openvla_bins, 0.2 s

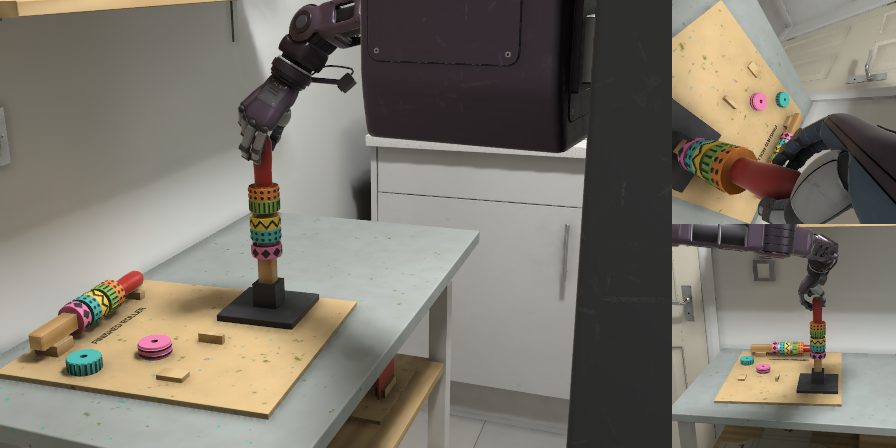R -114 -114 1295, -22 68 70, -57 49 -66, 27, tips 13 20 104, 20 60 105, 5 59 104, -8 33 52, -17 33 47. Base. Camera 541, -2 -96 -29

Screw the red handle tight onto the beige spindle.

128 128 128 120 205 144 37 128 128 128 128 128 128 128 128 128 128 128 127 128 128 126 128 128 128
